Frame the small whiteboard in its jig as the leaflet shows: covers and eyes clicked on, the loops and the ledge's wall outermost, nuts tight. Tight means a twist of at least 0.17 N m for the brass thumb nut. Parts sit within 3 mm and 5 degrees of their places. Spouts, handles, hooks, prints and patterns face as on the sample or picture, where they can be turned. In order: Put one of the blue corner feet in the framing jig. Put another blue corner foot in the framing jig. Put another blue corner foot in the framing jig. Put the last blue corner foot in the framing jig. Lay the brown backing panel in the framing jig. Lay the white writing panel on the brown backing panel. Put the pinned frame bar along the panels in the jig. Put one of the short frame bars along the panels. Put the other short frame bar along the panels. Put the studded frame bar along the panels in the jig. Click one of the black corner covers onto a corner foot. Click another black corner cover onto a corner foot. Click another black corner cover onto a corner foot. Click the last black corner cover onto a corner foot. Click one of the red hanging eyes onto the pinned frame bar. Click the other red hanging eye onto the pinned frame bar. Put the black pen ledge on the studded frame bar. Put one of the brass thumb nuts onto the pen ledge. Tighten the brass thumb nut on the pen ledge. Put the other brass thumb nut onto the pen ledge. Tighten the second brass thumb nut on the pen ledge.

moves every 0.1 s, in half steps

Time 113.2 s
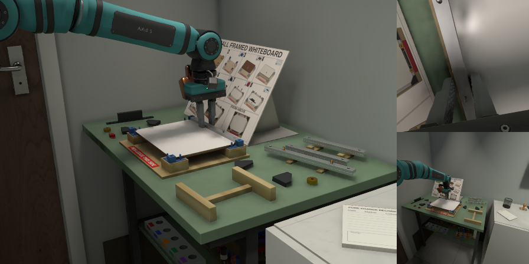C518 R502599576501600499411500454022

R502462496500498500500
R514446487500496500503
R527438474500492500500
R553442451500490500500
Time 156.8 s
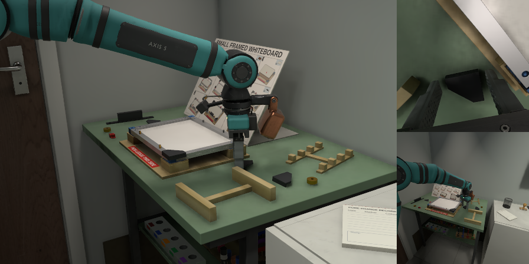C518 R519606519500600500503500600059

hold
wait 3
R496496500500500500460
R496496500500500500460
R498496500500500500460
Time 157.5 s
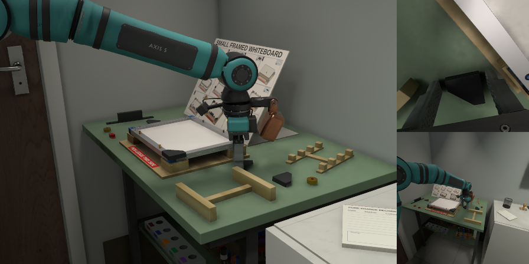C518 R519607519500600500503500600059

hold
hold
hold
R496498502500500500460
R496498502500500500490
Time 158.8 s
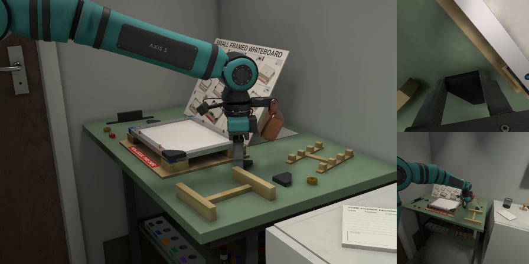C518 R519607519500600500503500600044

R494428510500512500500
R489408522500524498500
R480402545500532500500
R471406566500538500500
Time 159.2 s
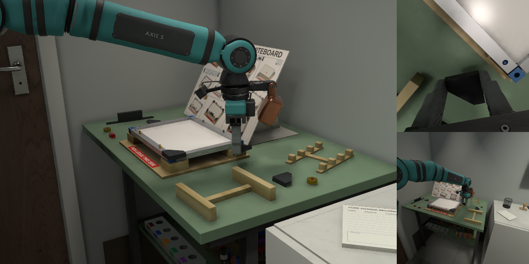C518 R518595522500600500512500599044

R461424591500540500500
R453442612500542500500
R447462625500544500500
R443474633500546500500
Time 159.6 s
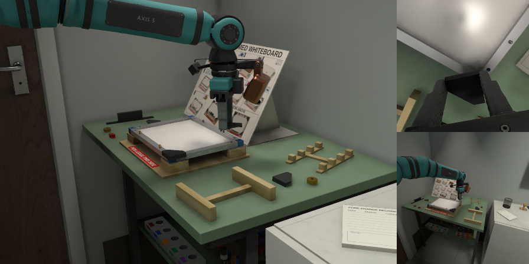C518 R512586537500600499533501594044

R442486635500546500500
R441492636502546499500
R441496637502546499500
R441496636503546501500
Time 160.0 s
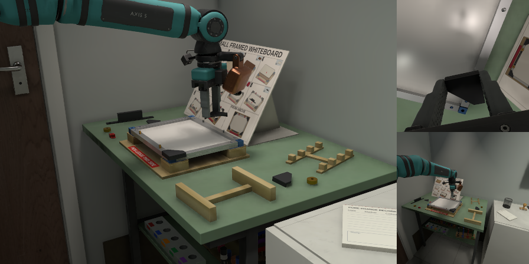C518 R504584557500600499555500583044

R442498637501546502500
R443500636501546502500
R443504636501546502500
R443510634501546501500
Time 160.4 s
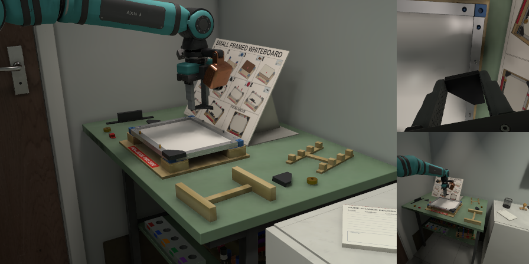C518 R495584578500600499574501567044

R449522619500542500500
R457534599500536500500
R470542567500528500500
R480542539502520501500
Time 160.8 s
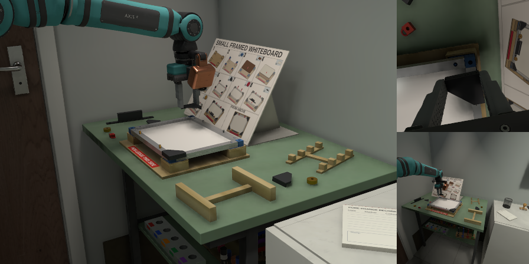C518 R488589595500600499586501551044

R490532517
hold
hold
hold
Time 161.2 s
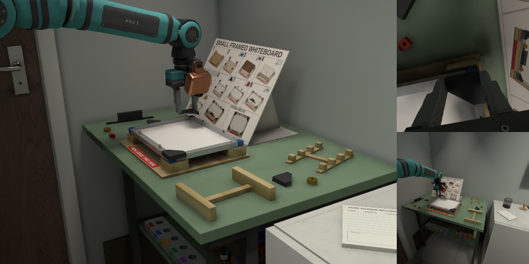C518 R487593597499600500589501546044

hold
R501498498
R501502498
R501506498
R501510498
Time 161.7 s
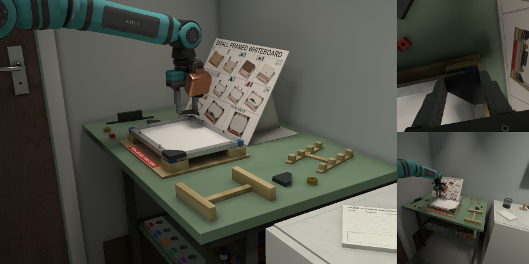C518 R488594597499600500589501546044

R499512497
R499514497
R499514497
R498514499
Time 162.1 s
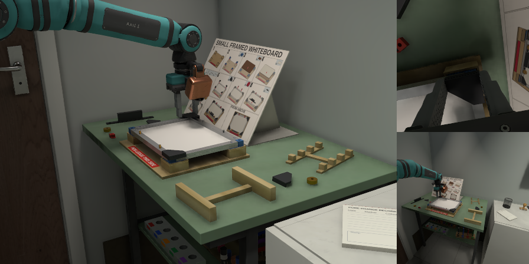C518 R488596597499600500589501546044

R498512499
R498512499
R498516499500500500500
R498522499
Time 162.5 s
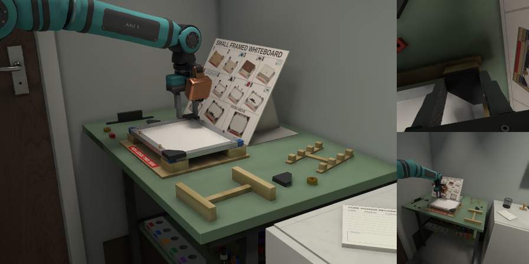C518 R488597597500600500589500546044

R498526499
hold
R500496500
hold
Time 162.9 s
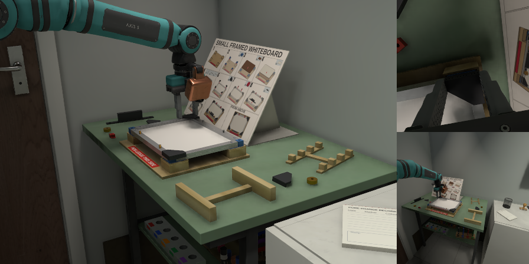C518 R488597597500600500589500546044

R498496499500500500500
hold
hold
hold
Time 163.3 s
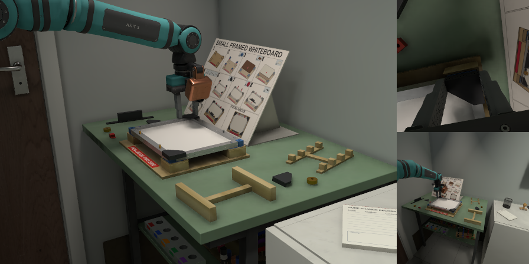C518 R488597597500600500589500546044

R498496499500500500510
R498496499500500500508
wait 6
R499498497
hold
hold
R499480497500500500505
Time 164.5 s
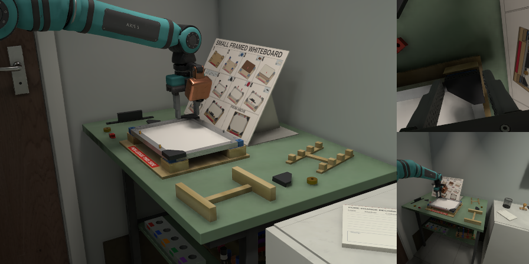C518 R488597597500600500589500546052

R497464501
R486450509500502500500
R469450520500504500500
R443466540500506500500
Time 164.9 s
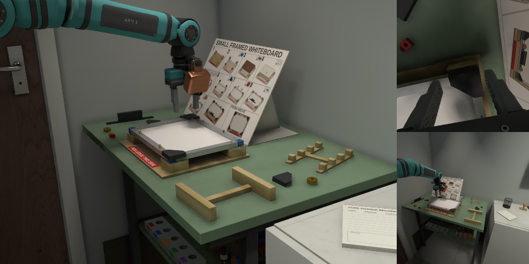C518 R486591598500600500589500546057

R419484557500506500500
R401504573500508500500
R392520581501508498500
R394534578503508499500
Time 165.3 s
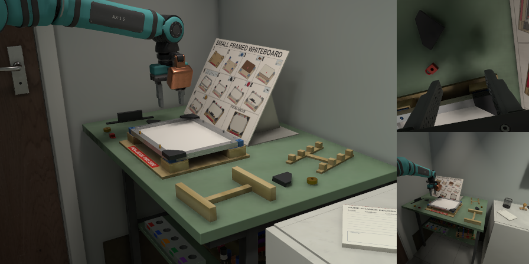C518 R473591608500600499591500542057

R405544568502508501500
R430548549502506501500
R456548531
R478534515
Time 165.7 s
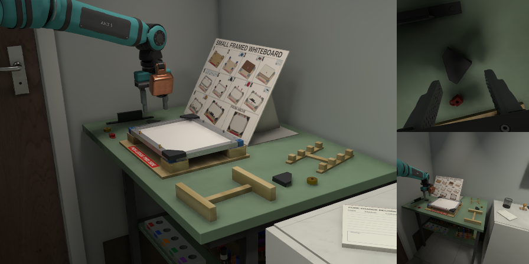C518 R461598617500600500592500539057

hold
hold
hold
hold
R499506497500502500500
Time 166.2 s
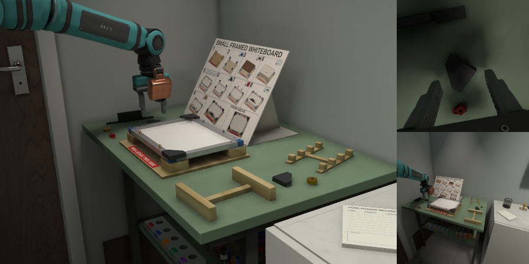C518 R460600618500600500592500539057

R499516497
R499528497
R499536497500502500500
R499536497
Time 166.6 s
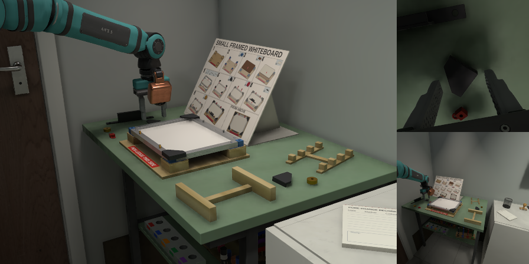C518 R460604618500600500593500538057

R498528499
R499518497
hold
R499502497
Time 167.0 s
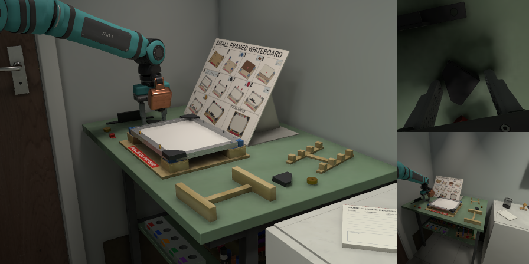C518 R460608618500600500593500537057

hold
hold
R499498497500500500460
R501498498500500500460
R501498498500500500460
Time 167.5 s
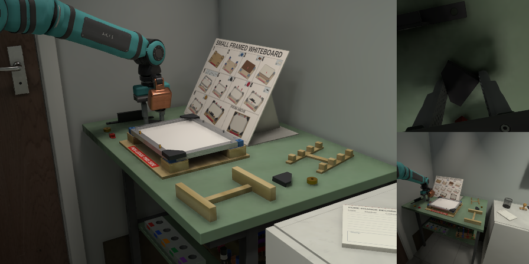C518 R460608618500600500593500537042

R501496498500500500490
R499496497500500500490
R499496497500500500490
hold
R498498499
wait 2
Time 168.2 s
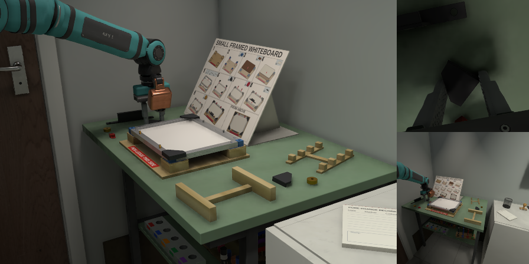C518 R460608618500600500593500537042

hold
hold
R501480498
R502460494500502500500
R510440485500506500500
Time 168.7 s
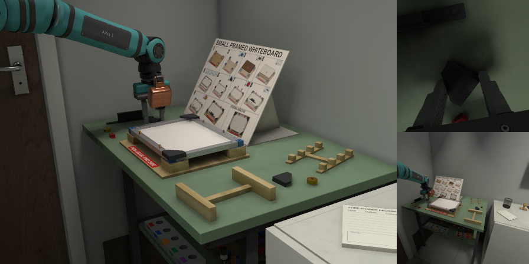C518 R460607618500600500593500537042

R519430469500512500500
R539432444500518500500
R558438419500522500500
R575450399500524500500
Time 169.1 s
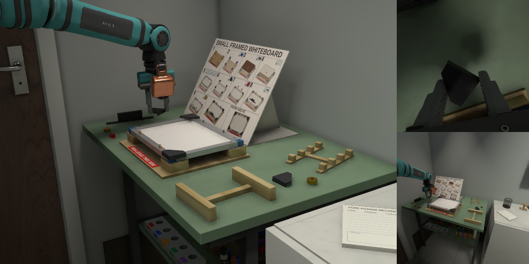C518 R466596610500600500596500529042

R583460388500526500500
R587470383500528500500
R586476381500528500500
R587482381500528500500
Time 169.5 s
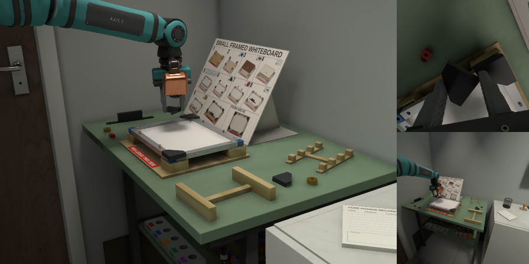C518 R479591593499600501599500515042

R588484381498526500500
R588486380498526498500
R589486380498526498500
R587486379498528498500
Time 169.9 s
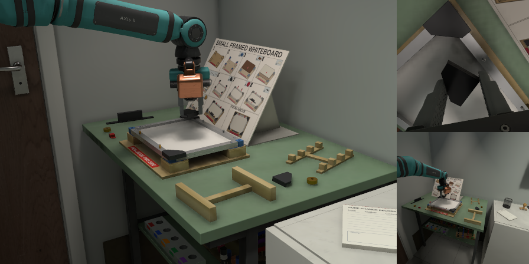C518 R493589575500600500600500501042

R589484380500528500500
R588484381500528500500
R588486381500526500500
R588490382498526498500
